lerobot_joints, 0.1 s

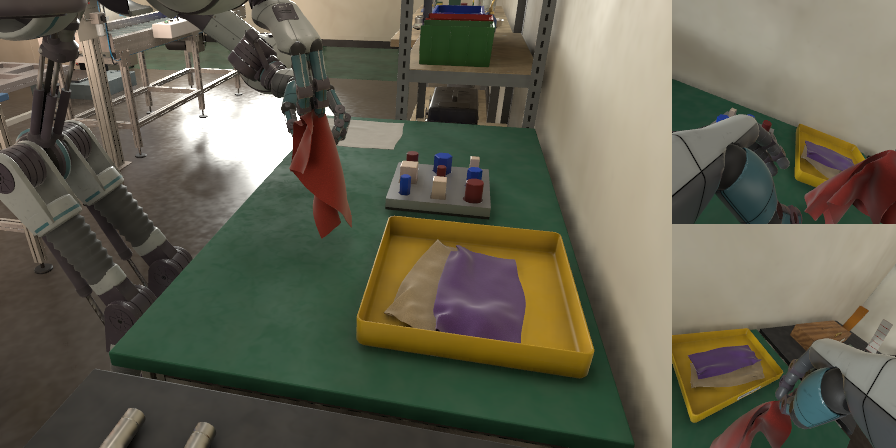R joints 119 49 -94 133 -120 115 -43, 597 -199 1070, 13 0 -99, 53 -85 7, 0, tips 21 67 148, 32 81 154, 6 66 151. L joints 61 41 -65 138 3 -73 123, 567 -49 970, 30 -73 -61, -93 -38 0, 54, tips 21 -20 153, 30 -95 155, 6 -96 155. Torso joints 470. Base. Camera 840 -1034 1303, -20 86 -47, 97 23 0
{"right_j1.pos": 118.5, "right_j2.pos": 48.7, "right_j3.pos": -94.0, "right_j4.pos": 132.6, "right_j5.pos": -119.9, "right_j6.pos": 115.1, "right_j7.pos": -42.7, "right_grip.pos": 0, "right_thumb_x.pos": 21.4, "right_thumb_y.pos": 66.8, "right_thumb_z.pos": 148.4, "right_index_x.pos": 32.0, "right_index_y.pos": 80.8, "right_index_z.pos": 154.1, "right_middle_x.pos": 6.2, "right_middle_y.pos": 66.5, "right_middle_z.pos": 150.8, "left_j1.pos": 61.2, "left_j2.pos": 41.2, "left_j3.pos": -65.2, "left_j4.pos": 138.3, "left_j5.pos": 2.9, "left_j6.pos": -72.9, "left_j7.pos": 123.2, "left_grip.pos": 46, "left_thumb_x.pos": 20.9, "left_thumb_y.pos": -20.5, "left_thumb_z.pos": 153.3, "left_index_x.pos": 30.3, "left_index_y.pos": -95.1, "left_index_z.pos": 154.7, "left_middle_x.pos": 6.2, "left_middle_y.pos": -95.5, "left_middle_z.pos": 154.7, "t1.pos": 469.9, "forward.pos": 0.0, "left.pos": 0.0, "turn_left.pos": 0.0}

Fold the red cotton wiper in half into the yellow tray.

{"right_j1.pos": 118.6, "right_j2.pos": 48.7, "right_j3.pos": -94.0, "right_j4.pos": 132.6, "right_j5.pos": -119.8, "right_j6.pos": 115.1, "right_j7.pos": -42.7, "right_grip.pos": 0, "right_thumb_x.pos": 25.8, "right_thumb_y.pos": 89.4, "right_thumb_z.pos": 135.5, "right_index_x.pos": 29.7, "right_index_y.pos": 58.6, "right_index_z.pos": 145.7, "right_middle_x.pos": 6.6, "right_middle_y.pos": 64.0, "right_middle_z.pos": 148.8, "left_j1.pos": 61.2, "left_j2.pos": 41.2, "left_j3.pos": -65.2, "left_j4.pos": 138.3, "left_j5.pos": 2.9, "left_j6.pos": -72.9, "left_j7.pos": 123.2, "left_grip.pos": 46, "left_thumb_x.pos": 21.0, "left_thumb_y.pos": -20.2, "left_thumb_z.pos": 153.3, "left_index_x.pos": 30.2, "left_index_y.pos": -95.2, "left_index_z.pos": 154.7, "left_middle_x.pos": 6.2, "left_middle_y.pos": -95.6, "left_middle_z.pos": 154.7, "t1.pos": 469.9, "forward.pos": 0.0, "left.pos": 0.0, "turn_left.pos": 0.0}
